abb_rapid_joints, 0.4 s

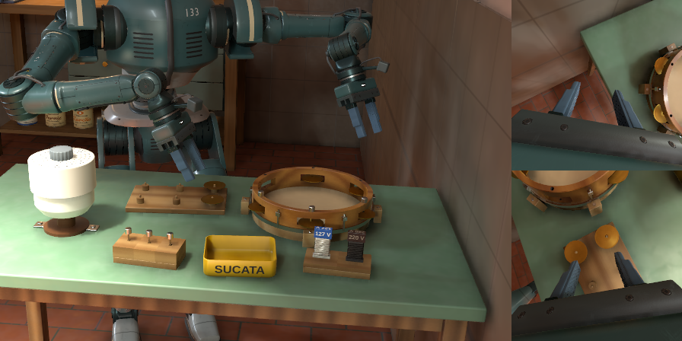R joints 66 28 -71 102 -113 74 9, 488 -4 76, 24 41 -88, 86 -51 0, 59. L joints 37 90 -39 123 -117 76 67, 418 439 121, 41 23 -88, 51 -86 1, 55. Torso joints 260. Base. Camera 1875 -269 612, -90 26 -35, 27 96 3
T_ROB_R: MoveAbsJ [66.3,27.6,-70.5,101.5,-113.5,73.7,9.3], vmax, fine, tool0;
T_ROB_R: g_MoveTo 58.7;
T_ROB_L: MoveAbsJ [37.4,89.6,-39.2,123.1,-116.7,76.2,67.4], vmax, fine, tool0;
T_ROB_L: g_MoveTo 55.1;
Set_torso [259.9];
Set_base [0.0,0.0,0.0];

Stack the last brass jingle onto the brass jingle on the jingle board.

T_ROB_R: MoveAbsJ [67.9,21.4,-72.6,95.0,-115.0,76.2,11.3], vmax, fine, tool0;
T_ROB_L: MoveAbsJ [37.3,89.7,-39.2,123.0,-116.6,76.1,67.3], vmax, fine, tool0;
Set_base [-0.1,0.1,0.0];
